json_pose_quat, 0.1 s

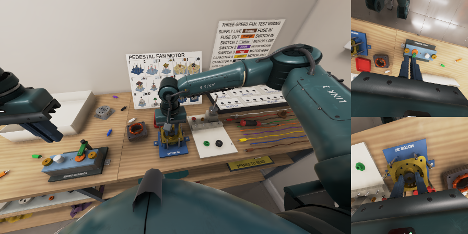R 419 -47 71, 1 0 -100, -1 100 0, 29. L 330 260 230, 0 0 -100, -1 100 0, 6. Base. Head -10 45. Camera 109 -13 472, 70 -12 -71, -17 -99 0
{"right": {"position": [0.419, -0.047, 0.071], "rotation": [0.003, -0.003, 1.000, -0.002], "gripper": 0.029}, "left": {"position": [0.330, 0.260, 0.230], "rotation": [0.001, -0.003, 1.000, -0.002], "gripper": 0.006}, "base": [0.000, 0.000, 0.000], "head": [-0.166, 0.785]}

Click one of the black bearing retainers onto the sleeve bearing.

{"right": {"position": [0.418, -0.048, 0.067], "gripper": 0.000}, "left": {"gripper": 0.008}, "head": [-0.165, 0.785]}
